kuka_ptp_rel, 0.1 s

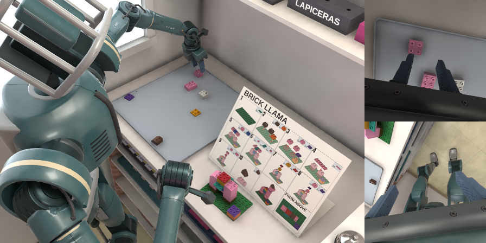R joints 50 38 -59 132 -106 97 -95, 298 -77 215, -7 26 -96, -5 -96 -26, 110. L joints 55 81 -89 54 -76 45 9, 366 714 77, 20 15 -97, 62 -78 1, 43. Torso joints 491. Base. Camera 347 -661 1120, -3 70 -71, 100 3 -1

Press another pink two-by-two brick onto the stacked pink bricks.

L: PTP_REL {A1 -1.00, A2 -1.91, A3 0.45, A4 -3.99, A5 1.88, A6 0.19, A7 -2.47}
